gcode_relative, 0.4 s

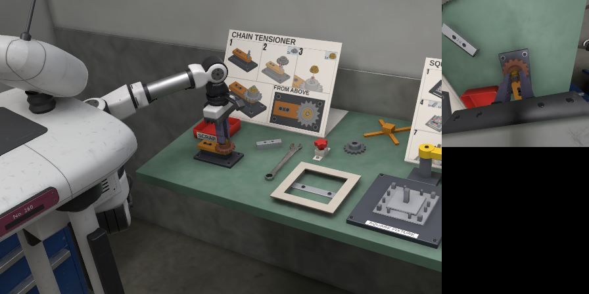R 769 139 83, 1 1 -100, -97 -22 -1, 18. Base. Camera -322 -1034 1000, 58 63 -51, 68 -72 -12

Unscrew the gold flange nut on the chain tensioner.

G91 G1 X-0.1 Y0.3 Z0.0 A-0.3 B-0.1 C47.4 S0.0
